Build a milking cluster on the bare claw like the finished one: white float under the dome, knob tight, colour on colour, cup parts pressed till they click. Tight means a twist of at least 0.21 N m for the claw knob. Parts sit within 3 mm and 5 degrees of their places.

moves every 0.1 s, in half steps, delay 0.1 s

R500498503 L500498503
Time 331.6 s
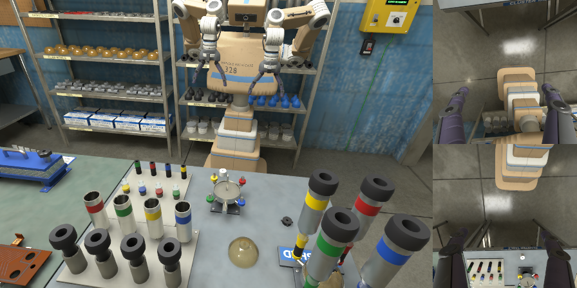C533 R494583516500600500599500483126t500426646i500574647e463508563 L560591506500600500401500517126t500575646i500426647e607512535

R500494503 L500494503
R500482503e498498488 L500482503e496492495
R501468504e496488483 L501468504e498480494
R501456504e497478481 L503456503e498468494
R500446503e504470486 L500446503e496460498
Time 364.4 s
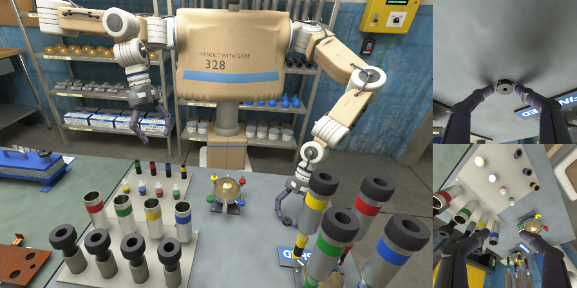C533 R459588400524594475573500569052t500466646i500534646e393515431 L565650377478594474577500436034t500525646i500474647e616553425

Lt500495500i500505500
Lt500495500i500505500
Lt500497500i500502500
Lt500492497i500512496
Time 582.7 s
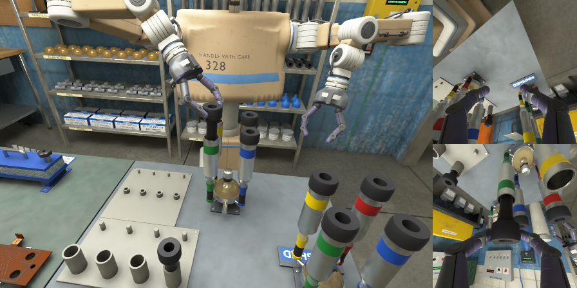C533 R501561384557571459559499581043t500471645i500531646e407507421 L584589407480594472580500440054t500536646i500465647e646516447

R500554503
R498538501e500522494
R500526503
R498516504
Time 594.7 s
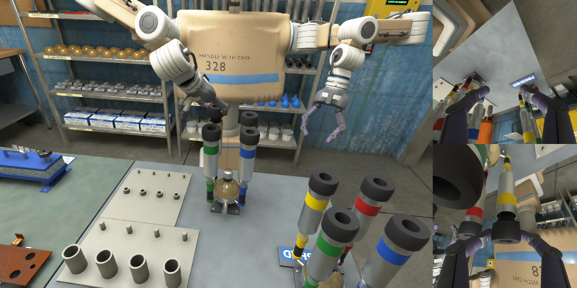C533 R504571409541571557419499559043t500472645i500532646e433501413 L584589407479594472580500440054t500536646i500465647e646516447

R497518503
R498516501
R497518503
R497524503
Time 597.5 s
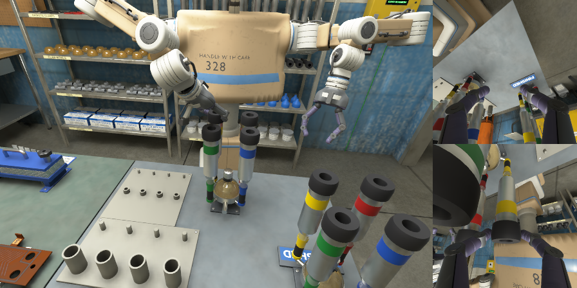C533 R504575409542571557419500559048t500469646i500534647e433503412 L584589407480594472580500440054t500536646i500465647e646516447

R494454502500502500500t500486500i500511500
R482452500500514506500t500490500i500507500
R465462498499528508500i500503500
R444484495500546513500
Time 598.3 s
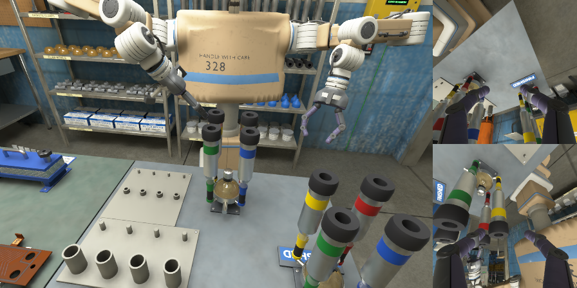C533 R489568406553578533457492590070t500457646i500543647e411500422 L583589407479594472580500440054t500536646i500465647e646516447

R441524495498570520500
R446526495500570521500
R446528495500568521500
R448528494498568520500
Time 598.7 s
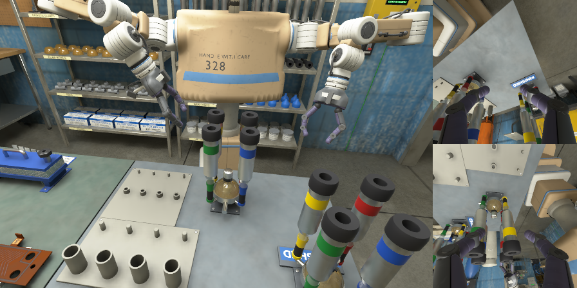C533 R477574404552585506506490599070t500457646i500543647e397502432 L584589407480594472580500440054t500536646i500465647e646516447

R445532494497568521500
R444538492500568521500e496494508
R444542492498566520500e507490499
R452542493499558517500
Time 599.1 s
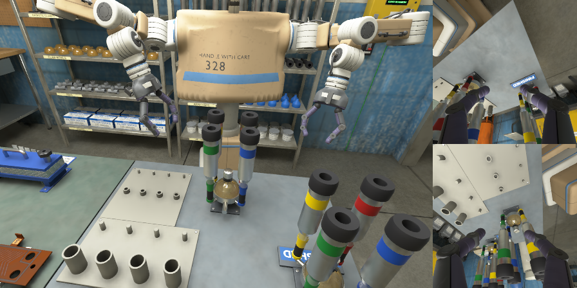C533 R465582401537592484552494585070t500457646i500543647e393503437 L583589407480594472580500440054t500536646i500465647e646516447

R465538496498542513500
R482524500499524508500
R493508504
hold
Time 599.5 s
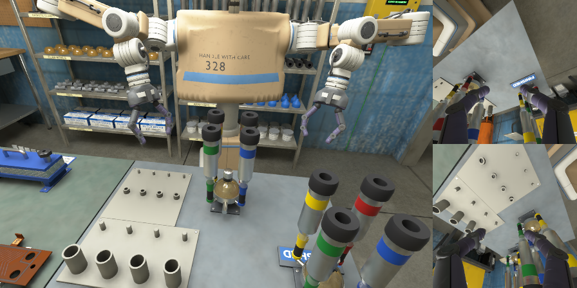C533 R459588400524594475573500569070t500457646i500543647e394503435 L584589407480594472580500440054t500536646i500465647e646516447

hold
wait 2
R501498502
R503498500
hold
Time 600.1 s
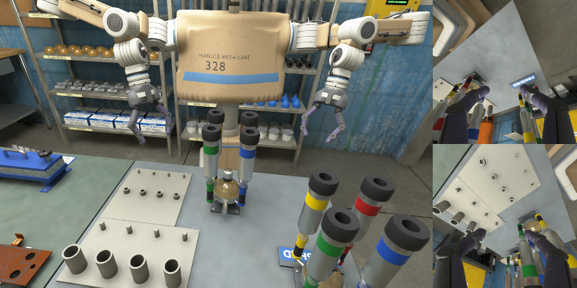C533 R459588400524594475573500569070t500457646i500543647e395503435 L584589407480594472580500440054t500536646i500465647e646516447

hold
hold
hold
hold
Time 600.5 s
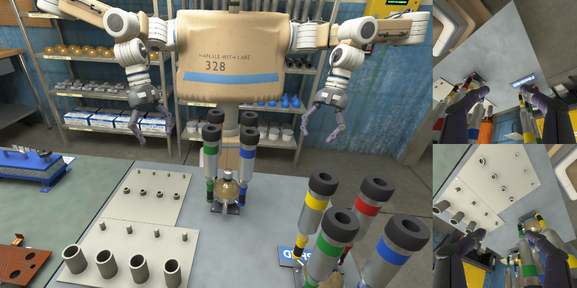C533 R459588400524594475573500569070t500457646i500543647e395503434 L584589407480594472580500440054t500536646i500465647e646516447

hold
hold
hold
hold
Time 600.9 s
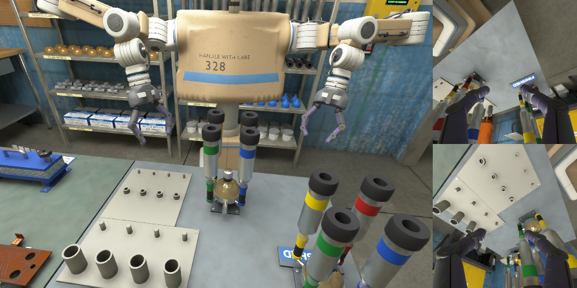C533 R459588400524594475573500569070t500457646i500543647e395503434 L584589407480594472580500440054t500536646i500465647e646516447

done
